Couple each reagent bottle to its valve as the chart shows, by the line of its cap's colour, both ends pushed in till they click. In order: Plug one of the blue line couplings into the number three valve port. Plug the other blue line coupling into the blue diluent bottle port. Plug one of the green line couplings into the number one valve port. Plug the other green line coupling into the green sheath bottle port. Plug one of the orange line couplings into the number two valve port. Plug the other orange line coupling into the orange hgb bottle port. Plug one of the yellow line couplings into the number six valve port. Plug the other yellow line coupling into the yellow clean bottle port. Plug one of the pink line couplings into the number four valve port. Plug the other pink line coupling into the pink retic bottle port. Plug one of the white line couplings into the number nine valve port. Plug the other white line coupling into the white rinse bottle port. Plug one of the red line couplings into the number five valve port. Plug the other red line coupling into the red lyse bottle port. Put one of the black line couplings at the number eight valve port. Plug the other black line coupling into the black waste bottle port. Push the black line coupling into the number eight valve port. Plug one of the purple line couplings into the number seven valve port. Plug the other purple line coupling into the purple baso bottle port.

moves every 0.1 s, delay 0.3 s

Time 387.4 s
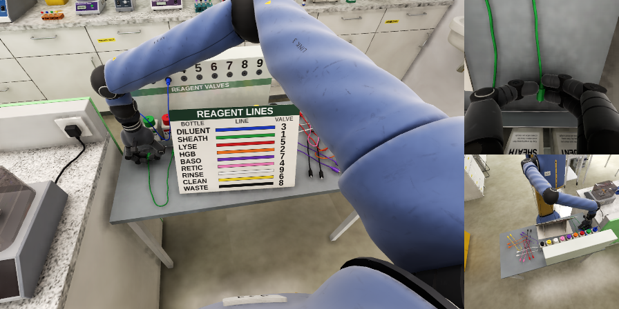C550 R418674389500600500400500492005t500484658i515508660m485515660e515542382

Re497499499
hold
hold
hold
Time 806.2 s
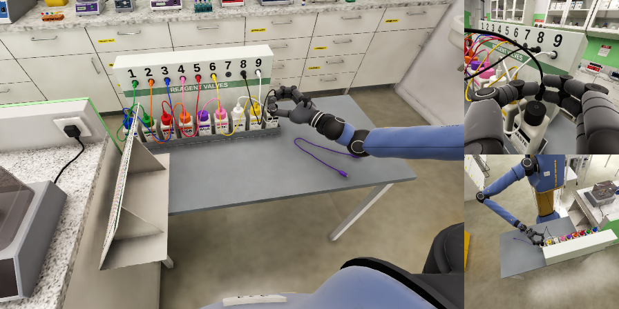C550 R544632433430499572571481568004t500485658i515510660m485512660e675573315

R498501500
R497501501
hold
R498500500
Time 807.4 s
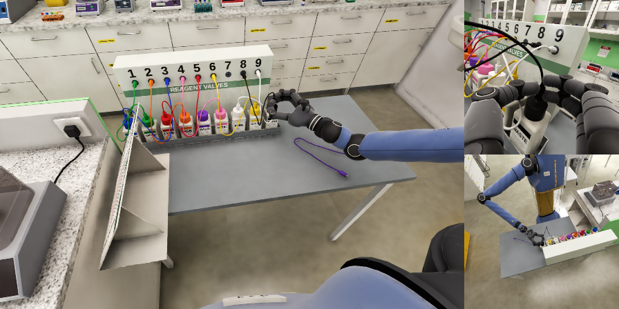C550 R543636434430497572571480568003t500485658i515510660m485512660e673575317

R500504498
R500505498
R500506499
R499506499
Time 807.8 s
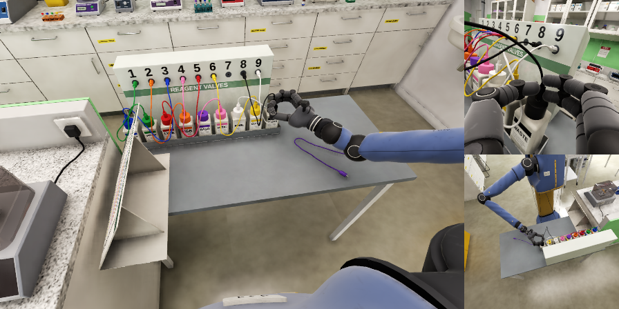C550 R543636434430497572570480568003t500486658i515510660m485512661e673576317

R499508499
R500509499
R500509498
R500507498
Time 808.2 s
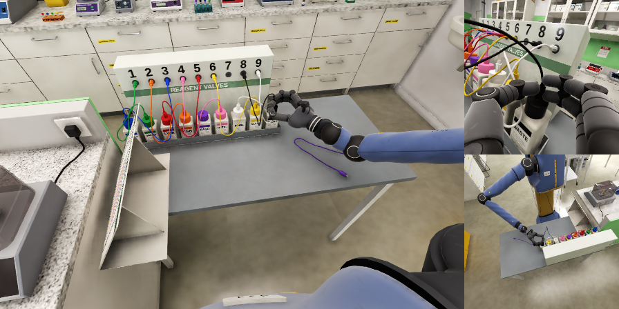C550 R543637434430497572570480568003t500486658i515510660m485512661e673576318

hold
hold
R500504498
R500502498
R500500499
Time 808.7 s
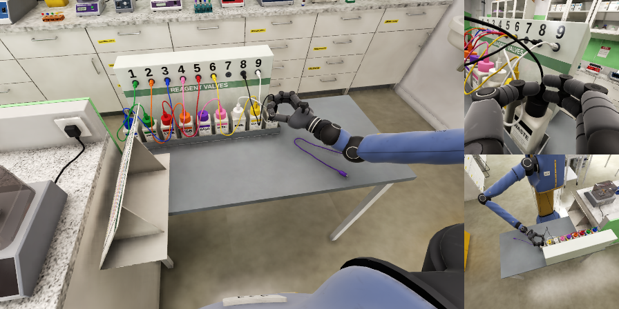C550 R543638435430497572571480568003t500486658i515510661m485512661e673577318

hold
R499500499
hold
hold
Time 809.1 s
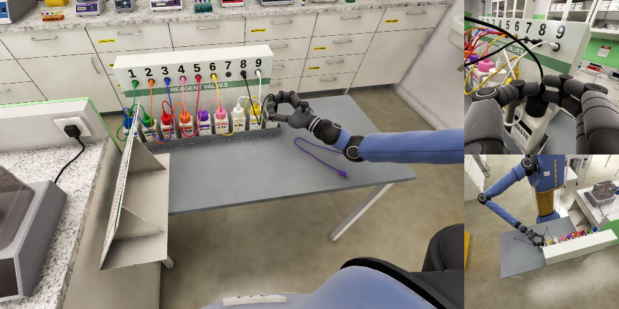C550 R543638434430498572570480568003t500486658i515510661m485512661e673576318

Rt500515491i500487492m500486492
Rt500505496i500497496m500496496
Rt500493501i500509499m500507499
Rt500489502i500513499m500511499
Rt500488502i500513500m500511500
R500498499t500493500i500508500
Rt500498499i500503500m500503500
hold
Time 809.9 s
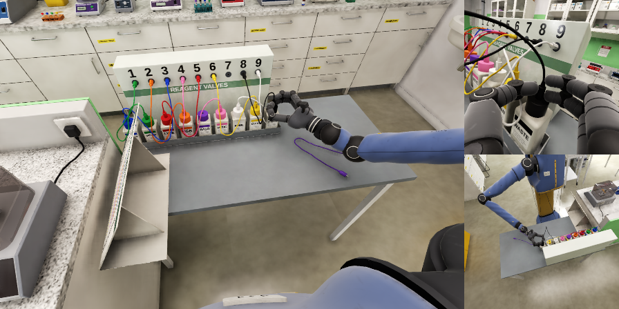C550 R543638434430498572570480568018t500479659i515519660m485519659e673577317

Rt500501500i500499500m500499500
hold
R500498498
R501498496
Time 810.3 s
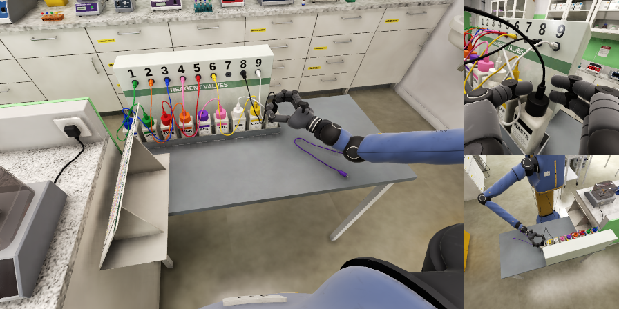C550 R543638434430497572570480568027t500474659i515524660m485524660e673576317

R504497494
R507495491
R509491489499500499500
R509486488497501497500
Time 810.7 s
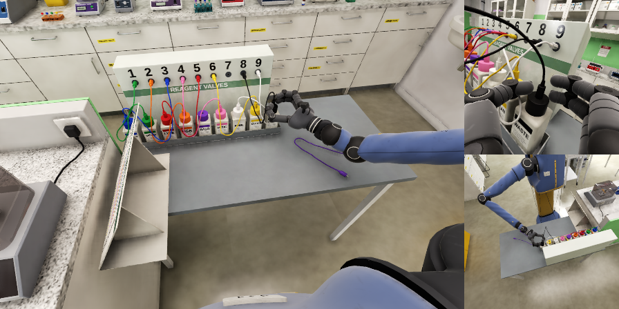C550 R543638433430497572571480568026t500475659i515523660m485524660e673576317

R509478489495501494500
R506470490492501492500
R502467493491499490500
R498468495492494488500
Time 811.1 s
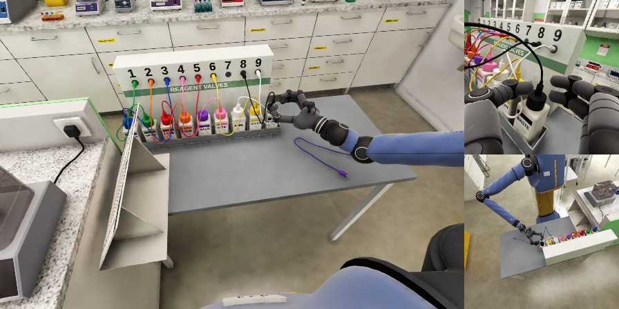C550 R548634429431502572571480568026t500475659i515523660m485524660e679569308

R493472497494487487500
R487478499496481486500
R483483502498477486500
R482486503499475486500e489492527
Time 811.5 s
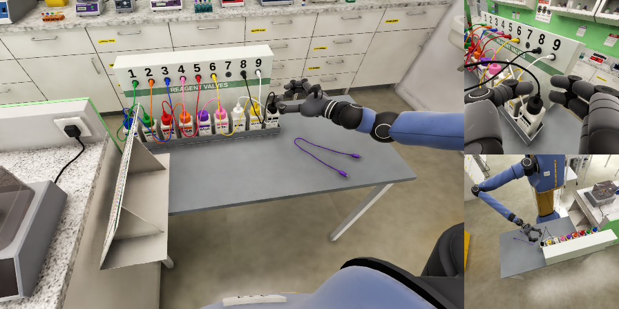C550 R549622427431518570566478572026t500475659i515523660m485523660e683562301

R481488504499475485500
R480488505500473483500
R481491506500475484500
R482494505502477484500
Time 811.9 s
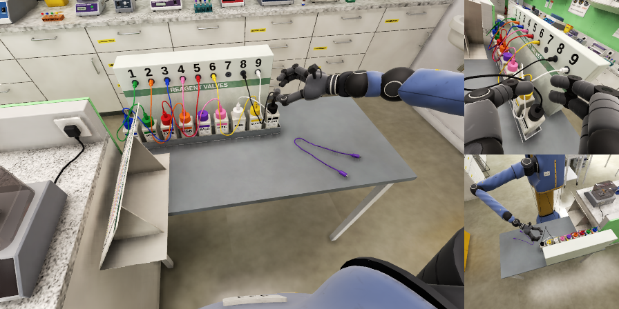C550 R542616427418535546537471588026t500475659i515523660m485523660e681558305

R482494506503478484500
R481495507504478484500
R480497507505478483500e456473552
R480498507505479483500e451468550
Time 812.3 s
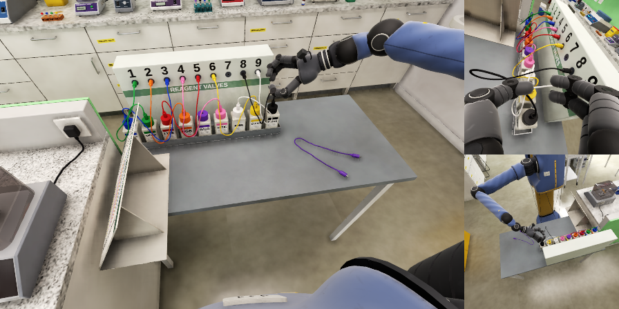C550 R535613428417554516495465594026t500475659i515523660m485523660e671554324

R481499508506480483500
R481500508507480483500
R482500508508479483500
R482499507509478484500
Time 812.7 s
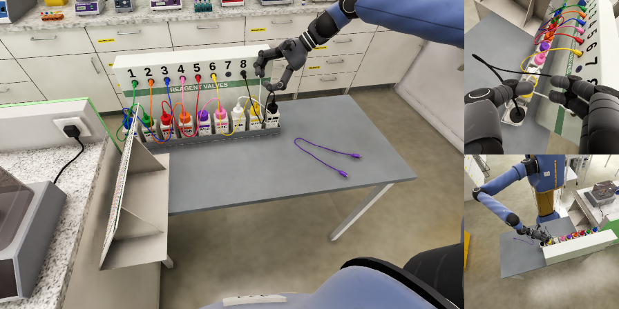C550 R528613431430572495458465583026t500475659i515523660m485523660e654543345

R483498505509478484500
R485497503508477483500e440459526
R486496501508476483500e437449520
R487494500508475483500e438450514
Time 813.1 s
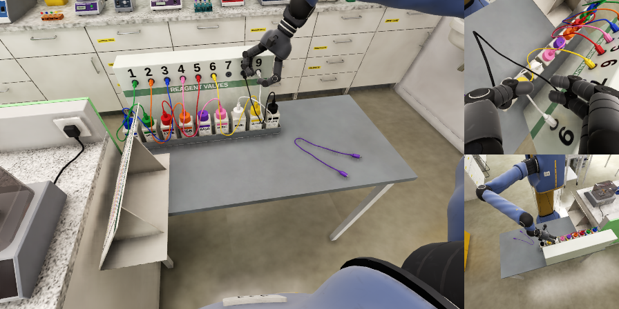C550 R521613435455588486424471558026t500475659i515523660m485523660e627526364

R490493498509475483500e440453509
R494492496509475483500e443453503
R497491494508475484500e449460500
R499491493508476484500
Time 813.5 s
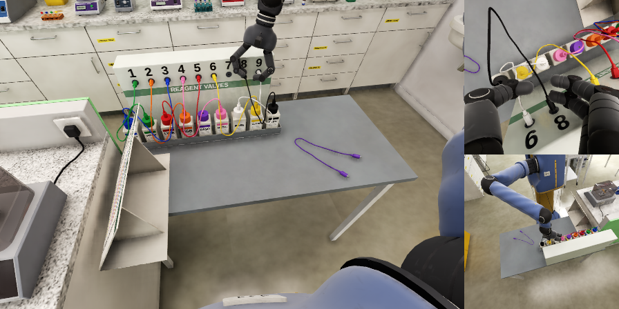C550 R517612436480597485405484528026t500475659i515523660m485523660e609509369

R499496494508479487500
R499503496506484491500
R499510500503490494500
R498516504502496497500
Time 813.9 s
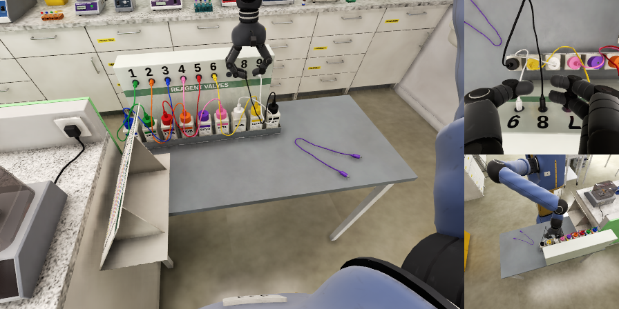C550 R517609434507600495401507490026t500475659i515523660m485523660e590491369

R497518505
R497516504
R498511502e493508505
R499506501
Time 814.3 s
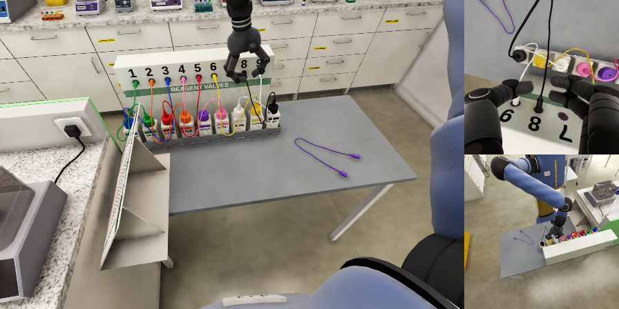C550 R517615436517599502405517475026t500475659i515523660m485523660e583491371

R499501500
R499500499500500500500
hold
hold
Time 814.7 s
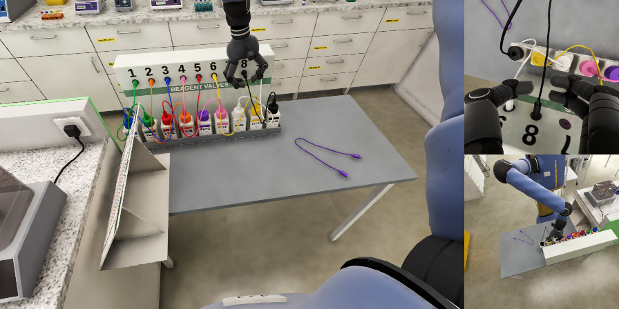C550 R517619437517598503405517475026t500475659i515523660m485523660e581492371

hold
R499498501501500500500t500501499i500499500m500499500
R499498503t500507497i500495498m500495498
R498499506502499500500t500502499i500498500m500498500
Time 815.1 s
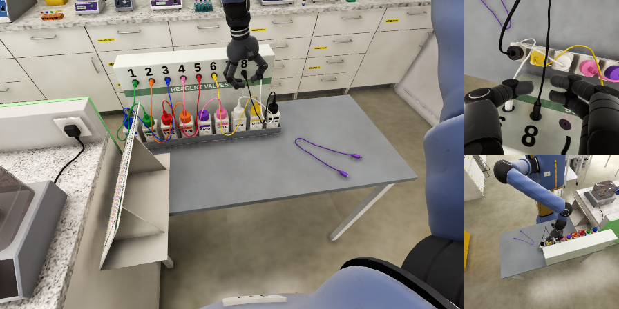C550 R517620437517598502405517475026t500475659i515523660m485523660e581493371

R498500508503498500500t500508497i500494498m500493498
R498499509503498500500t500500501i500499500m500499500
R498499509503499501500t500505498i500495498m500495498
R498499508503499501500t500496503i500503502m500503502
